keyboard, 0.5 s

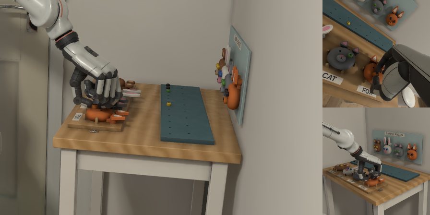R -147 434 1428, 0 100 0, 99 0 -15, 3, tips 23 48 154, 26 82 155, 9 62 101, -14 57 90, -30 56 82. Base. Camera 460, 2 28 96, 100 -8 0

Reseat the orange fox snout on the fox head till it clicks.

> a1 r1 e4 x3 thumb 0 1 -1 index 1 -1 -1 middle 0 0 -2 ring 0 0 -1 little -1 1 -1
